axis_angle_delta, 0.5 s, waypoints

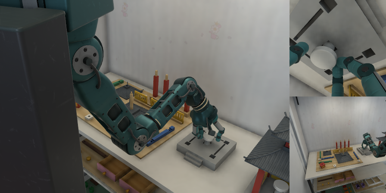R 509 -260 71, 26 -2 -96, 6 100 -1, 33, tips 0 -62 152, 5 3 154, -5 3 154. Base. Camera -389 -316 732, 83 27 -50, 32 -95 2

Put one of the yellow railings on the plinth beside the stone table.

position: 0.0 0.4 1.5; gripper: 4.3; thumb: 0.0 -0.1 0.0; index: -1.7 -1.0 -1.1; middle: 1.8 -1.0 -1.1
